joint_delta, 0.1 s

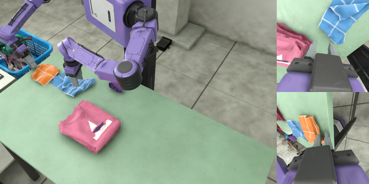R joints 41 62 120 86 -43 -88 19, 457 -275 824, -17 62 -77, 20 -74 -64, 14. L joints 82 39 83 123 -70 -101 61, 369 76 912, 0 0 -100, -82 -57 0, 40. Torso joints 783. Base. Camera 720 919 1835, -43 -48 -76, -74 67 0

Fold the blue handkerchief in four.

R506502498493505492499500 B500500500
